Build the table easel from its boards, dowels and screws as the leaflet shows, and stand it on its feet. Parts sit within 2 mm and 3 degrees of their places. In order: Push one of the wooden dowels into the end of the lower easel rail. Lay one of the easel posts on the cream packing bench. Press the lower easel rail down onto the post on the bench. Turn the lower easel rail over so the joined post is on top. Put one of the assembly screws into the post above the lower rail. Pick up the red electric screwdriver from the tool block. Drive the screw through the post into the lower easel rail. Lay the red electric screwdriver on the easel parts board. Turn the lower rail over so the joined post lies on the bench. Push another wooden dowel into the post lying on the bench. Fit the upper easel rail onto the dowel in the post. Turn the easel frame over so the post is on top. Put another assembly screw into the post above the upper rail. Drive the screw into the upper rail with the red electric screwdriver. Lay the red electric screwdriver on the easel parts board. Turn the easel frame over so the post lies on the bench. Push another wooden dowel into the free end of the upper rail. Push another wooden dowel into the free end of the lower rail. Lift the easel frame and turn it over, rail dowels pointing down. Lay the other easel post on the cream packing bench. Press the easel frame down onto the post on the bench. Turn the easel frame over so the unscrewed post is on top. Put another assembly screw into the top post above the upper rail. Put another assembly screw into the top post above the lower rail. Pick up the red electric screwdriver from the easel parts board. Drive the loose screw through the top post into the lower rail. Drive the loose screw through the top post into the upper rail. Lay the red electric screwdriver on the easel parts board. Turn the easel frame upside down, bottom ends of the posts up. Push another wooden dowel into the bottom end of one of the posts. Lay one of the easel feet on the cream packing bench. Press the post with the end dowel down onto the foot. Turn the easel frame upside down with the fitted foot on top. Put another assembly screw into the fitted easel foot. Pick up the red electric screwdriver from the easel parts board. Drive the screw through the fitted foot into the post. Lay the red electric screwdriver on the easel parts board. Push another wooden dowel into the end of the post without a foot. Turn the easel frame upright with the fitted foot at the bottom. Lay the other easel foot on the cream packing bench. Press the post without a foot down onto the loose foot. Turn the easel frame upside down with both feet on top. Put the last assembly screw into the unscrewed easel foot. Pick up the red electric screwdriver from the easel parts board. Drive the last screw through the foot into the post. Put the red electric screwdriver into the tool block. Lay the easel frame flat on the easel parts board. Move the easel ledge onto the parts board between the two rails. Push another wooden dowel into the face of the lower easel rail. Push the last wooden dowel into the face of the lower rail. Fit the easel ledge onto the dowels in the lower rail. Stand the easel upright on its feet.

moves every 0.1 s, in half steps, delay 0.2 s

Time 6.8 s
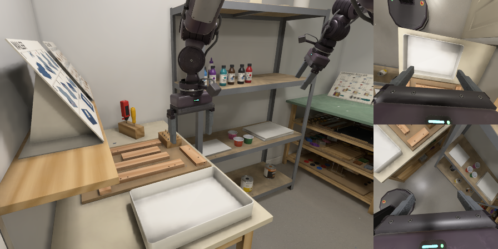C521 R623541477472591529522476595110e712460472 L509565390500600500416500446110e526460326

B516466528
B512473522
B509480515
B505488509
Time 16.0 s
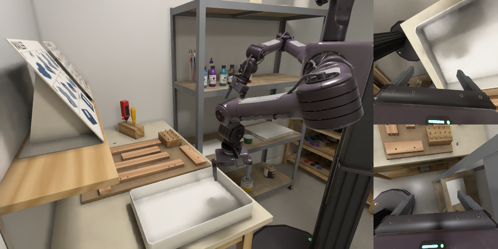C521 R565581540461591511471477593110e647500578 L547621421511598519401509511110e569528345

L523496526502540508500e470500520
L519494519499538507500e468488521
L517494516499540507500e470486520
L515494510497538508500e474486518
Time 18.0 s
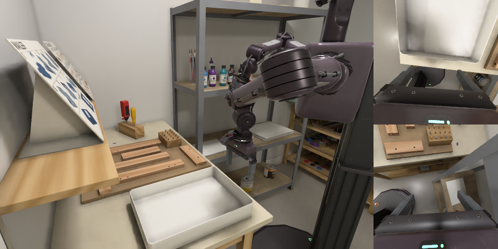C521 R565581540461591511471477593110e648500578 L553617423501600500454500589110e555516357

hold
hold
hold
L504498500
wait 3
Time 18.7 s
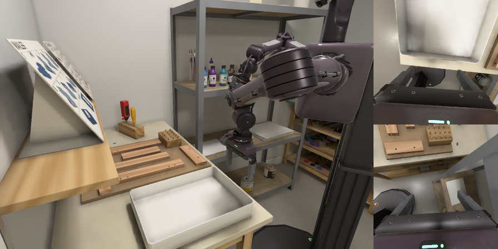C521 R565581540461591511471477593110e648500578 L554617423500600500455500589110e555516357

L503504501
L501512502
L500526504498502501500e483512516
L502540508e482522516
L503552510501502502500e481534519
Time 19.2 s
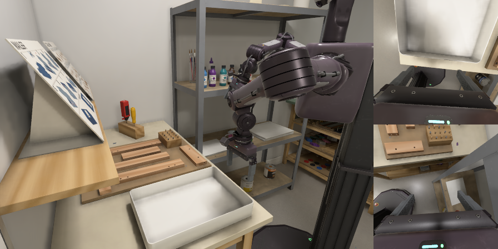C521 R566581540461591511471477593110e648500578 L553619423500600500455500589110e553517358

L501558511501502502500e482536521
L500554509e483534520
L498544505e491532514
L494528501501502502500e497520506
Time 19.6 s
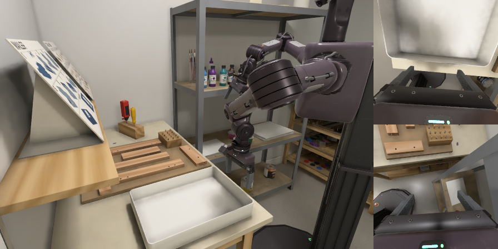C521 R565581540461591511471477593110e648500578 L553631426500600499456500590110e549525363

L487512498e502510499
L483504493e505506493
L484500490e508506489
L487498493
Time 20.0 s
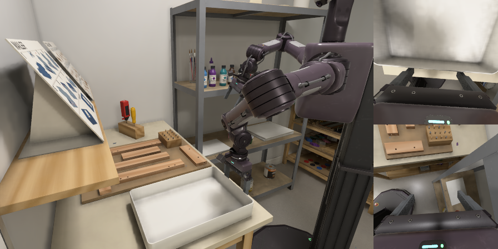C521 R565581540461591511471477593110e648500578 L551637426499600500457500590110e550528362

L491498496
hold
hold
hold
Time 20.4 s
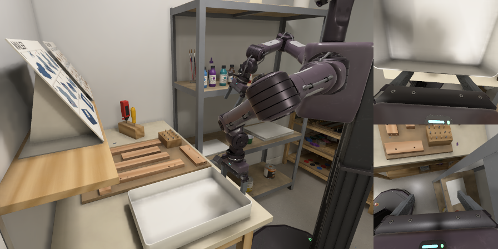C521 R566581540461591511471477593110e648500578 L548637424499600500457500590110e551528361

L495498496
L487498493
L476498488
L464498483
L452498478
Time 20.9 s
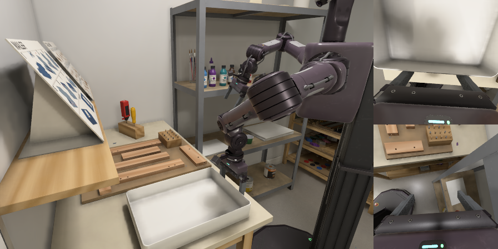C521 R566581540461591511471477593110e648500578 L546637423499600500457500590110e551528360

L446498474
L443500473
L443500473
L443498473
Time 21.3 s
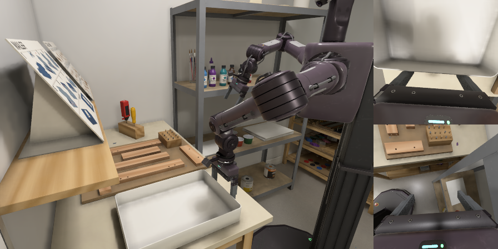C521 R565581540461591511471477593110e648500578 L535637418499600500457500590110e553527358

L443498473
L443498473
L443498473
L445498472
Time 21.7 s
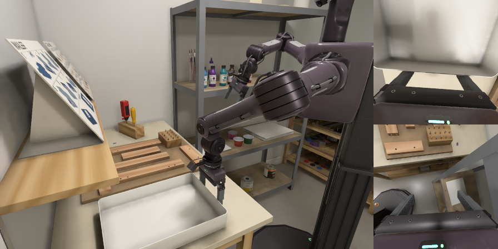C521 R565581540461591511471477593110e648500578 L522637412499600500457500590110e553527358

L445498472e484492517
L444496475e485494519
L447496476
L463496481
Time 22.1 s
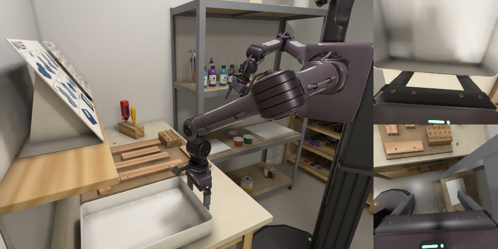C521 R565581540461591511471477593110e648500578 L509637406500600500457500590110e551526360

L479488491
L499472498
L511456503
L512444505
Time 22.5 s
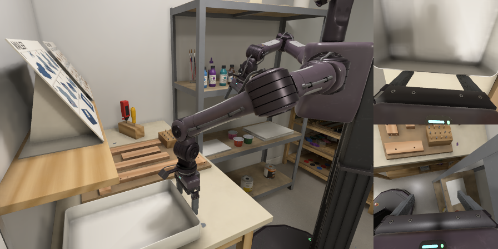C521 R565581540461591511471477593110e648500578 L502635402500600500457500590110e551525361

L506438503
L503450501
L503468501
L502484499
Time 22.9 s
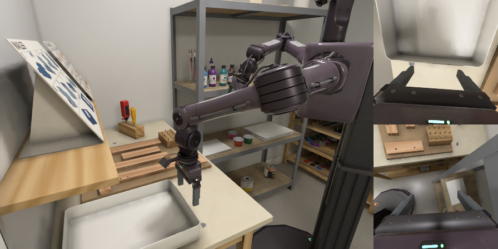C521 R566581540461591511471477593110e648500578 L503623403499600500457500590110e554523357

hold
hold
hold
L505498513500494500500
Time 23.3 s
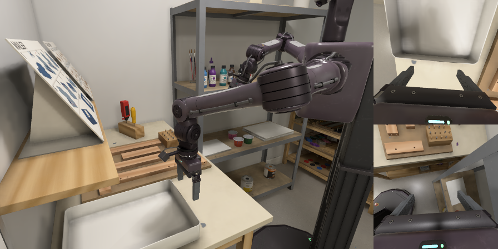C521 R565581540461591511471477593110e648500578 L503621403499600500457500590110e554523357

L505496527500488500462
L505494549500478500500
L508492571500466500500e467492544
L509490590500456500500
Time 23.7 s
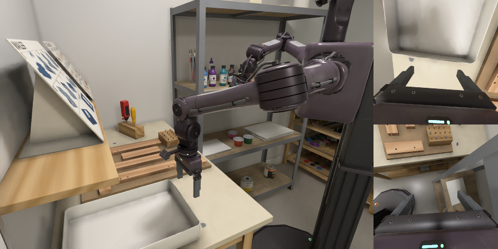C521 R565581540461591511471477593110e648500578 L504620409499600500448500586110e551522360

L509490604500450500500
L510490605500450500500
L510490605500450500500
L510490605500448500500
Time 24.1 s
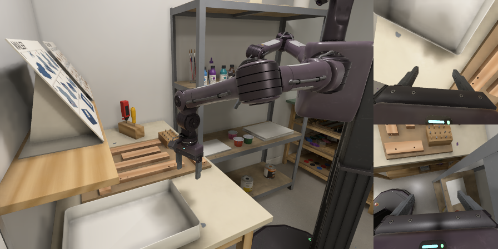C521 R565581540461591511471477593110e648500578 L505619430500600499422500562072e543522373

Re499500498 L512490604500448500500e469494591
L510488605500448500500e474486597
L508488606500448500500e481486601
L510490605500448500500e488490601
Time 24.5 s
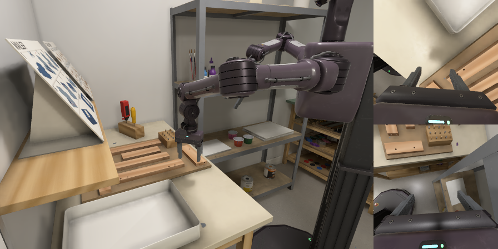C521 R565581540461591511471477593110e648499578 L506617454500600499404500527072e536521392

L509490604500448500500e496492604
L509490604501450502500e504496602
L508490602501450502500e511504603
L510490592500454500500e515502598
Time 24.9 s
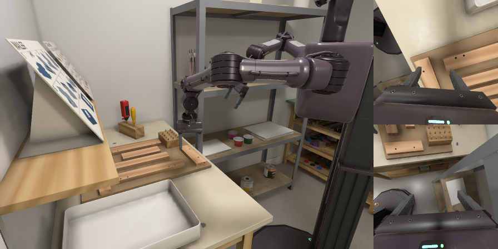C521 R565581540461591511471477593110e648500578 L507615477500600499401500488072e534519414

Re494500501 L509490577500462500500e521500588
L506496554500474500500e518506565
L504496529503484501500
L501496511501492502500
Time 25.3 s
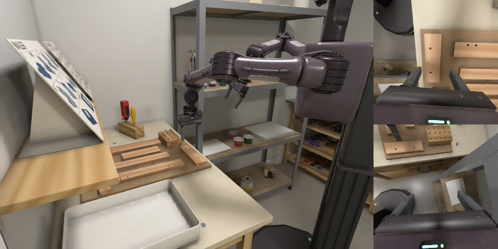C521 R566581540461591511471477593110e648500578 L508614495501600499408500460072e538520432

hold
hold
L503498496
L504500498
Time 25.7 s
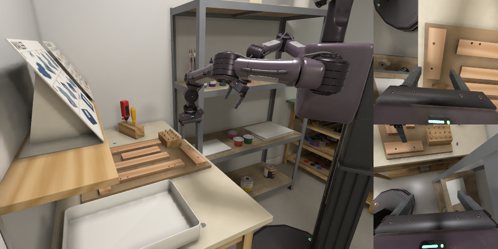C521 R566581540461591511471477593110e648500578 L508613497500600499410500457072e538520433

L503506496
L503518496
L503536496502500499500
L504550498
L503560496
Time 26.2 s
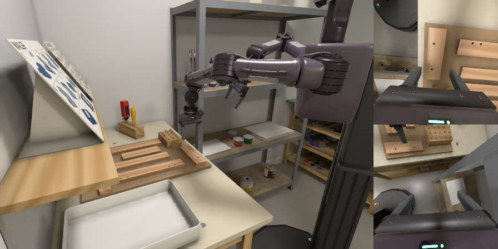C521 R566581540461591511471477593110e648500578 L509616497500600499410500457072e539523434

L504566498
L504558498
L504546498
L502536495
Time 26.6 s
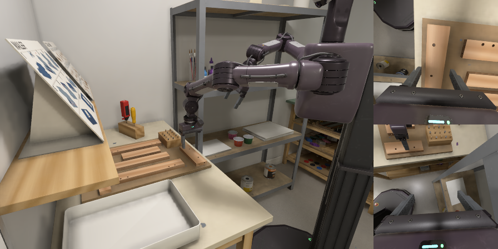C521 R566581540461591511471477593110e648500578 L509630497501600500410500457072e540531437

L503530496
L501520497
L501512497
L503504496
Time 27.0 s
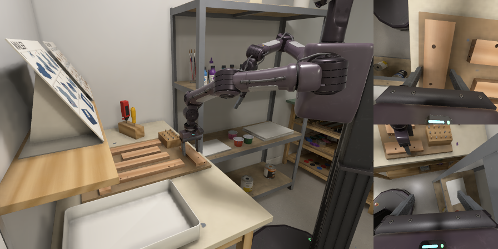C521 R566581540461591511471477593110e648500578 L509638497501600500410500457072e541536438

L503500496
hold
L501498497500500500460
L501498497500500500460
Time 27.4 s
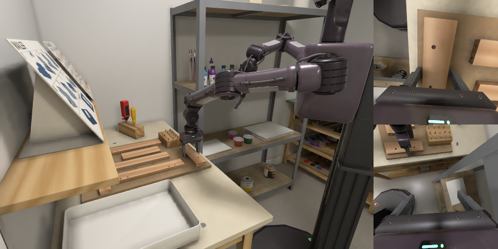C521 R566581540461591511471477593110e648500578 L509640497500600500410500457072e542536438

L503498496501500502460
hold
hold
L503498496502500499460
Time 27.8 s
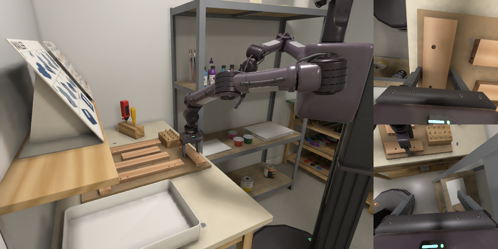C521 R566581540461591511471477593110e648500578 L509640497500600500410500457065e541536438

L501498497500500500490
L501498497500500500490
L504498498500500500490
hold
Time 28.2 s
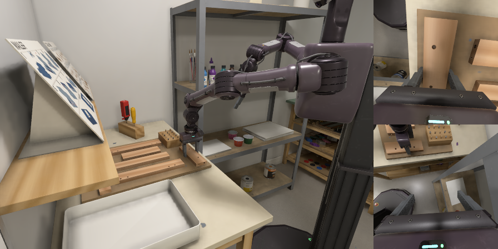C521 R566581540461591511471477593110e648500578 L509640497500600500410500457059e541536438

hold
hold
hold
hold
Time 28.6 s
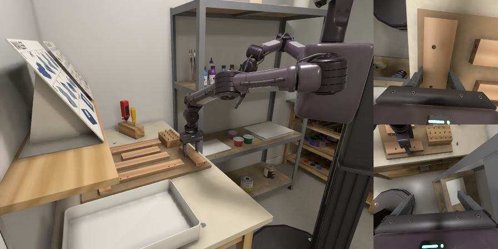C521 R566581540461591511471477593110e648500578 L509640497500600500410500457059e541536438

hold
hold
L502498495
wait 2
L502498495
hold
L501496497
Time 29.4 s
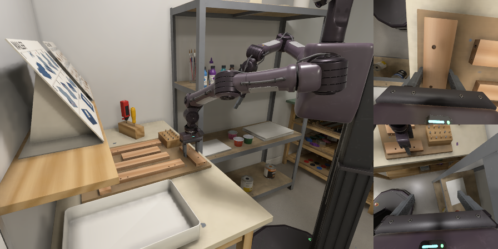C521 R566581540461591511471477593110e648500578 L509640497500600500410500457059e541536438

R501490497 L501492497
R501480497500500500460 L503484496
R501468497500500500460 L503472496e498482501
R503462496500500500460 L503462496e497474499
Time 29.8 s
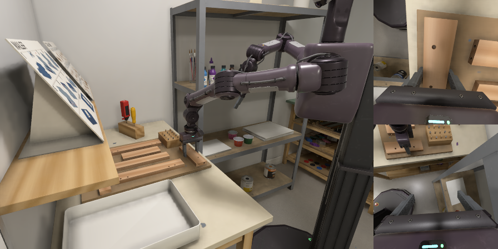C521 R566580540461591511471477593110e648500578 L509639496500600500410500457059e541535437

R503468496 L503452496
R503478496500500500460 L503446496
R501488497500500500460 L501444497
R501496497500500500460 L501446497
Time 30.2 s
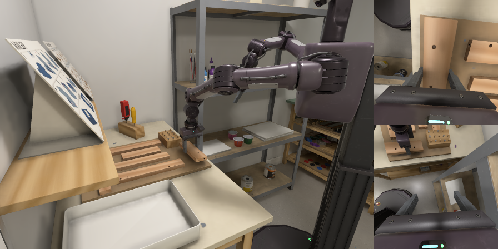C521 R566573540461591510471477593078e650497578 L509630496500600500410500457059e539529435

R502498499500500500463 L503448496500504500500
L504454495500512500500
R501498497 L505468497500526504500
L505480497500538509500
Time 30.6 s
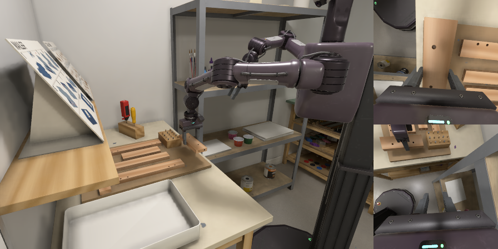C521 R566572540461591510471477593021e650497578 L509619496500600500409500459059e538523432

L505492497499548512500e501478497
Re495498498 L505498497498554513500
L507498496498558513500
L506498499500558513500
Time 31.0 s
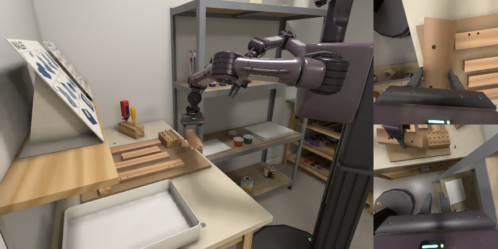C521 R566572540461591510471477593020e650497578 L510616496493600501401493489059e538517430

L507502496502556512500
L506498499504556512500
L507498501506558511500
L509498500508558511500
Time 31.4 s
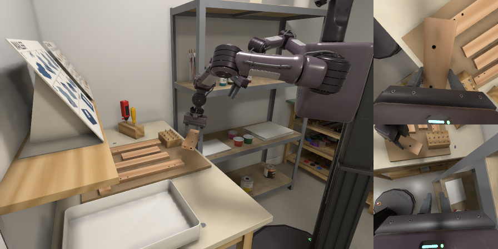C521 R566572540461591510471477593020e650497578 L511616496484599506407483533059e537513426

L509498500510556511500
L509498500509556509500
L510498502510556511500
L511498503514556513500e493510456
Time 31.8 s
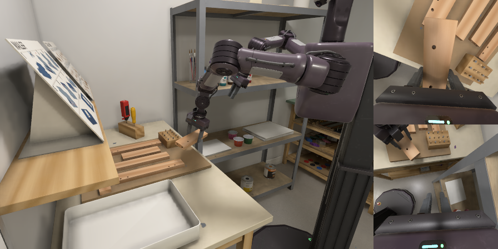C521 R565572540461591510471477593020e650497578 L513616497482596519431474568059e536511419

L514498504516554514500e491528444
L514498502517554516500e494526445
L514498502521552518500e497524447
L515498503523552517500e500528444
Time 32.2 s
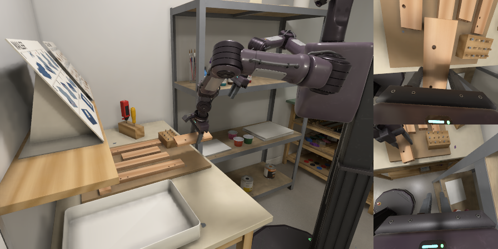C521 R565572540461591510471477593020e650497578 L515616498484592536468461586059e535514407

L517498502524552519500
L517496502525550521500e504528455
L517496502526548520500e505536454
L518496504529548521500
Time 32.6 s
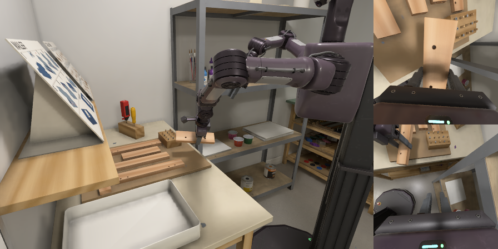C521 R565572540461591510471477593020e650497578 L518616499489582556510445583059e535520395

L519496501530546523500
L521494500532546522500e509534470
L523494501532544522500e507536478
L521494500534542523500e504532491
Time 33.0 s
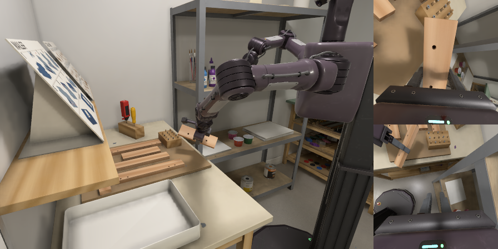C521 R565572540461591510471477593020e650496578 L522616500501567574546434559059e537526387

L522494502535538524500
L521492500536530526500
L520494499534514530500
L515492499531498533500
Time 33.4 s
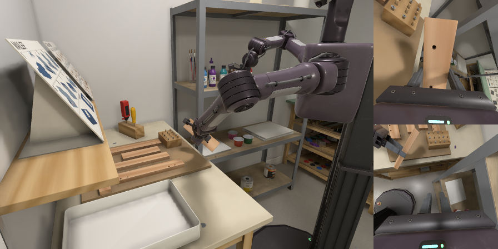C521 R565572540461591510471477593020e650497578 L526615501515548586572435524059e538533385

L513490500528484537500
L509490500526472541500e520550478
L508492498522466543500e522558486
L507494496520464542500
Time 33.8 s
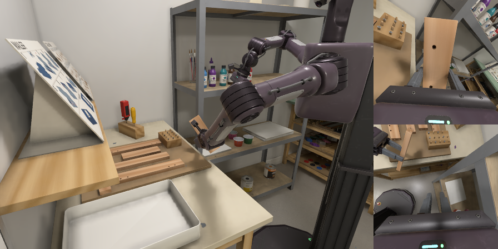C521 R565572540461591510471477593020e650497578 L529613501500530595587453515059e542541380

L507496496516464544500
L508498498512464544500
L507502496507466539500
L507502496504470534500
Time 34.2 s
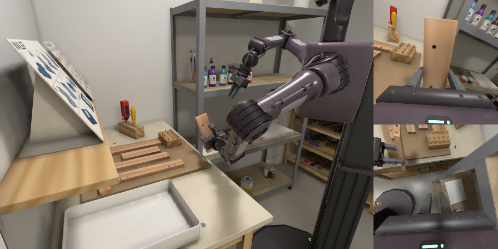C521 R565572540461591510471477593020e650497578 L530612500467513594592480535059e546554382

L507500496503478523500
L505498497503486514500
hold
hold
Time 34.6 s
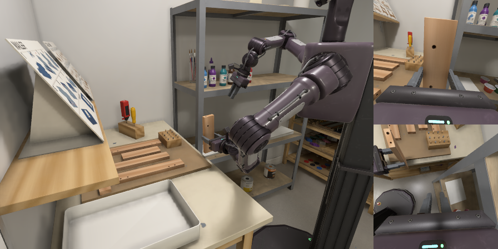C521 R565572540461591510471477593020e650497578 L531613499448501585585498552059e550564388

hold
hold
L502498499501500502500
hold
R503498496
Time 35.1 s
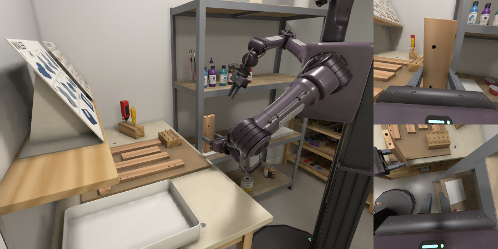C521 R565572540461591510471477593020e650497578 L531613499446500584584499554059e550565388

hold
R501498497
hold
hold
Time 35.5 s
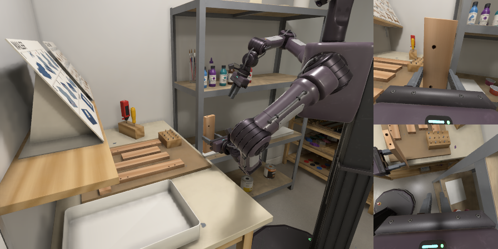C521 R565572540461591510471477593020e649497578 L531613499446500584584500554059e550565388

B500500502
B500500509
B500499520
B500499530
B500499540
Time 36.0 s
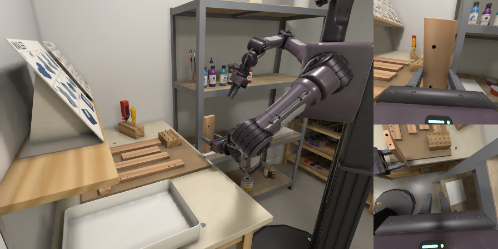C521 R563572538461591509468477592020e646497578 L530613496444500583583500556059e552565386

B500498548
B500498556
B500498563
B500497569
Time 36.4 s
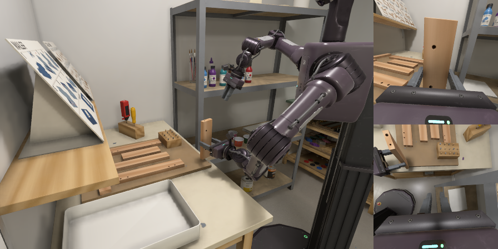C521 R551572525460591503455477587020e628497576 L525613479433500574574500567059e562565373

B500497574
B500497577
B500497578
B500497578
